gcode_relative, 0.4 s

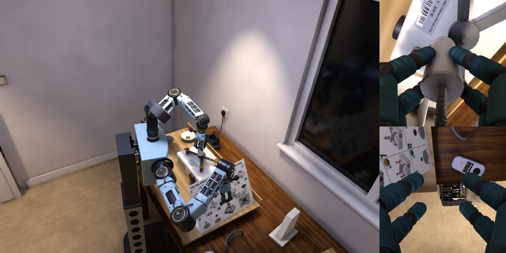R 335 -370 404, 0 0 -100, 20 -98 0, 38, tips 19 -27 131, 19 28 131, -19 27 131, -19 -27 131. L 380 121 327, 0 0 -100, 72 70 0, 12, tips 20 14 129, 19 -15 130, -19 -14 130, -19 14 130. Base. Camera -115 -1277 1607, 23 77 -60, 96 -27 3

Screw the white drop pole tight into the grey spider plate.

T1 G91 G1 X0.0 Y0.0 Z0.0 A0.0 B0.0 C0.0 S38.9
T2 G91 G1 X30.1 Y22.4 Z-4.8 A-0.1 B-0.2 C30.0 S0.0
